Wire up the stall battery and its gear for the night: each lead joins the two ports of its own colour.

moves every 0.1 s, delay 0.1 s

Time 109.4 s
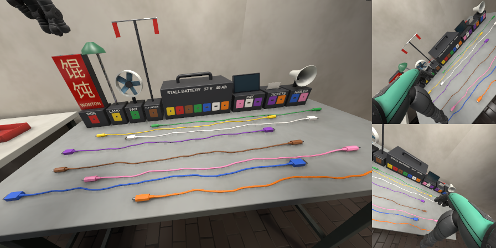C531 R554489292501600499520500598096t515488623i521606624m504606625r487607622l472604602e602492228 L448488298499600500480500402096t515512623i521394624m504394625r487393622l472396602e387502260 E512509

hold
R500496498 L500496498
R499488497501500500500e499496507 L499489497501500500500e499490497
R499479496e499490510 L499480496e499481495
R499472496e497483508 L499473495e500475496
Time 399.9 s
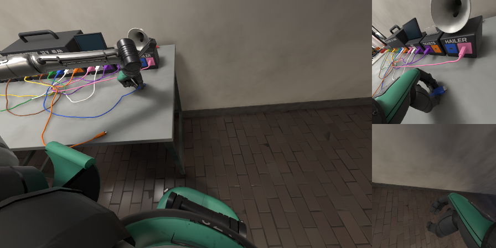C557 R616507268500600500559500581024t515527624i524566625m506566625r490540566l479539559e619519191 L438593363504599511580503441011t515464622i524437624m506439623r490460563l479461557e389527294 E521546

Li498512496
Lt503482493i498511497m500507498r500500497
Lr500500497l500500498
Li498512497l500500498
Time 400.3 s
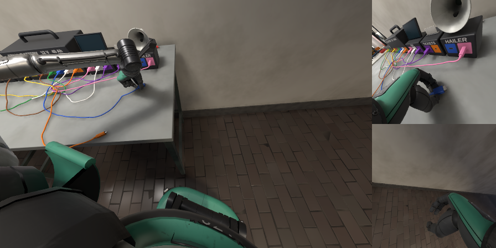C557 R616507268500600500559500581024t515527624i524566625m506566625r490540566l479539559e619519191 L438593363504599511581503441010t515464622i523437625m506440623r491460559l479460554e389527294 E521546

L500501499499499500500t503481493m500507497r500499497l500500498
L500493499500493500500
L500482500500487500500t503480493i499513496m500508497l500499499
L500470501500480501500t502483494i499512496m500507498r499499499e513487513
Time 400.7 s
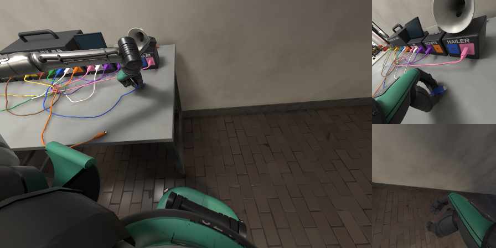C557 R616507268500600500559500581024t515527624i524566625m506566625r490540566l479539559e619518191 L438590363503599511586503449010t515464623i523437625m506440623r491459557l479460552e391526295 E521546

L501464500500475501500t502486495i499511497m500506498l500499499e519483517
L502465500500472501500t502483494i498512497m500508498r499499499l500499499
L502473502500471501500t503480493i498514496m499509497r500498499
L501492506500470502500t503478491i497514495m499510496
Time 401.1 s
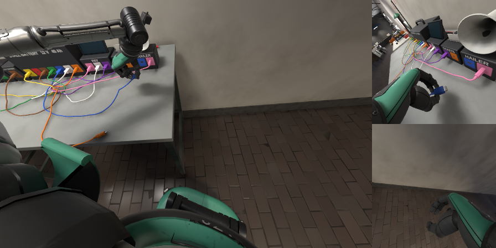C557 R616507268500600500559500581024t515527624i524566625m506566625r490540566l479539559e619518191 L439577364498599512599504484010t515464623i524438626m506441624r490458556l478459551e399520302 E521546

L501510511500472502500i497515495
L501518515500479501500t503477491
L500517515501487501500
L499510510
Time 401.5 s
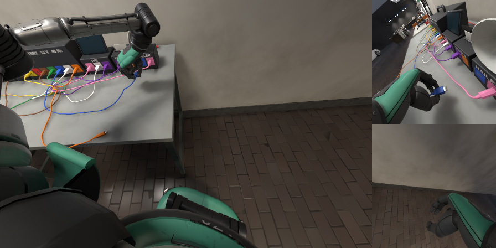C557 R616507268500600500559500581024t515527624i524566625m506566625r490540566l479539559e619518190 L439582369492599510599506516010t514464623i524438626m506441624r490457556l478458551e409521309 E521546

L500503503500499500500t503480493i498513496
L500499500t502484495i498511497m500507498
Lm500507497
Li498511496
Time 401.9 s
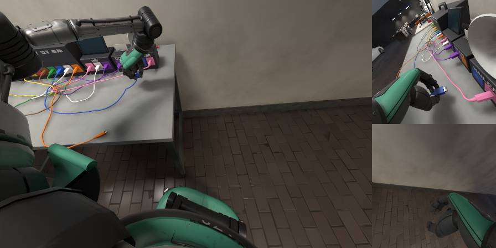C557 R616507268500600500559500581024t515527624i524566625m506566625r490540566l479539559e619518191 L439583370492599510598506517010t514465624i524439626m506441625r490457556l478458551e410522310 E521546

Lt503482494i498512496m500508497
hold
hold
L499494510500499500500
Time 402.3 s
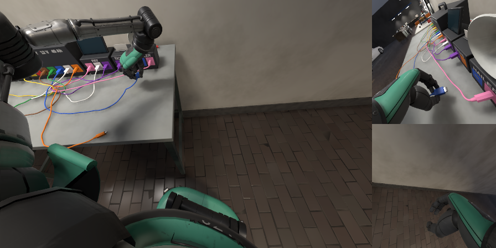C557 R616507268500600500559500581024t515527624i524566625m506566625r490540566l479539559e619518191 L439583370492599510598506517010t514466624i524439626m506442625r490457556l478458551e410522310 E521546

L499489520500498500500
L500492526500498500500e519494508
L500497526501498500500t503480493i498512496
L500499525501498500500
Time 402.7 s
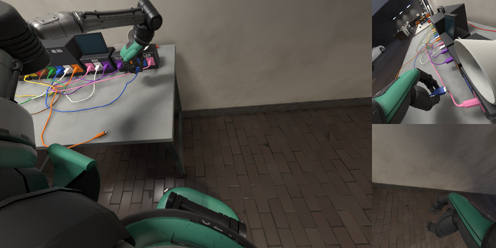C557 R616507268500600500559500581024t515527624i524566625m506566625r490540566l479539559e619518191 L438580379492599510598506519010t514465624i524439626m506442625r490457556l478458551e417520313 E521546

L500500524501498500500t503478492i497513496m499509496
L500502519t503475490i497515495m499511495
L500505514t503474490
L499507509t503477491i498514495m500510495
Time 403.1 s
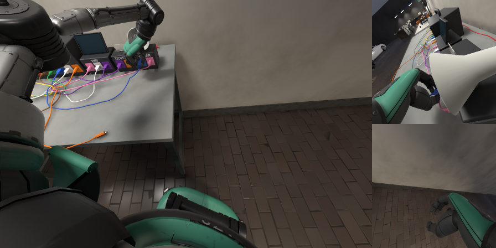C557 R616507268500600500559500581024t515527624i524566625m506566625r490540566l479539559e619518191 L439581388492599510598506521009t514465624i524439626m506442625r490457556l478458551e425522316 E521546

L499507505t503481494i498512496m500508497
hold
L500501502
L500500504t503480493i497512496
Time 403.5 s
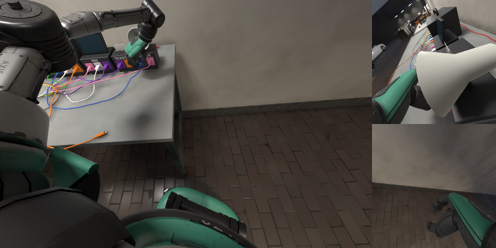C557 R616507268500600500559500581024t515527624i524566625m506566625r490540566l479539559e619518191 L438583389492599511598506521010t514466625i525440626m507441625r490457556l478458551e426523316 E521546

L500499505
L500499505
L500498504
L501499504t504478491i497513495m499510495
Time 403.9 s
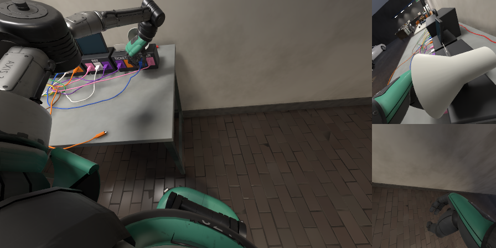C557 R616507268500600500559500581024t515527624i524566625m506566625r490540566l479539559e619519191 L438583391491599510597506521010t513465625i525439626m506441625r490457556l478458551e428524317 E521546

L501499505t504475491i497515495m499511495
Lt505473489i497516494m499513494
hold
hold
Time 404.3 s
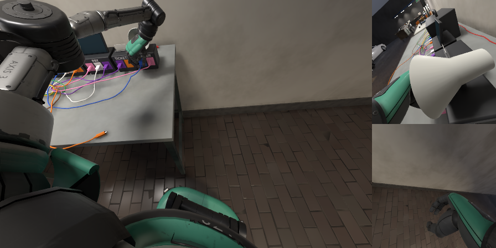C557 R616507268500600500559500581024t515527624i524566625m506566625r490540566l479539559e619518191 L438583392491599510597506521009t513465624i525439626m506441625r490457556l478458551e429524318 E521546

L502500505
L503500508
L503500510
L503500511
L503500511
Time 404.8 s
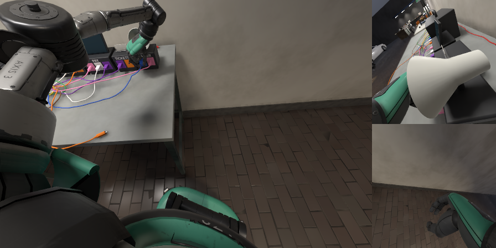C557 R616507268500600500559500581024t515527624i524566625m506566625r490540566l479539559e619519191 L439583393491599510597507522009t513464624i525439626m505441626r490457556l478458551e433525319 E521546

L504499512
L504499512
hold
hold
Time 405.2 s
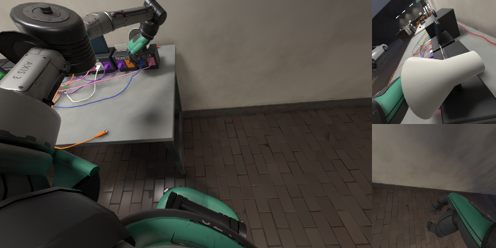C557 R616507268500600500559500581024t515527624i524566625m506566625r490540566l479539559e619519192 L439583395491599509597507522009t511463624i525438626m504439626r490457556l478458551e435526320 E521546

L501499502t507476490
L499499495t506483494i497513496m501511495r500501502l500501501
L499499494t505496498i498505498m501503498r500503506l501502505
L500498495t503505500i499499499m501497499r500502507l501503506
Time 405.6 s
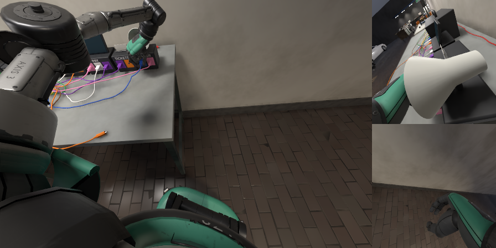C557 R616507268500600500559500581024t515527624i524566625m506566625r490540566l479539559e619518191 L438583392491599511597506522010t513464624i525438626m506440626r490457557l478459551e430524317 E521546

L501493495500500500500t502506500i499498499m501496500r500501505l501501507
L501487493t501506500m501496500r500500502
L502482484500502500500t500503500m500498500r500500502e483486494
L504480474499507500500r500500502e471483489
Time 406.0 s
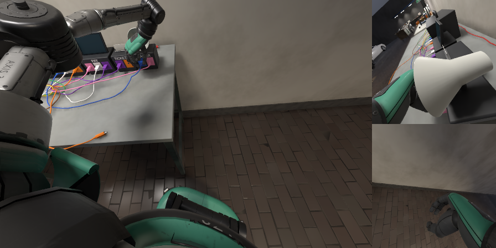C557 R616507268500600500559500581024t515527624i524566625m506566625r490540566l479539559e619518191 L439580390491599511598506521019t515470624i524436625m507436625r490459563l479461559e425521316 E521546

L507480468499516500500l500500501e462485484
L511484467499525500500r500500502e460489481
L514489471499530500500e463493480
L515494475499532500500r500501501e469496482
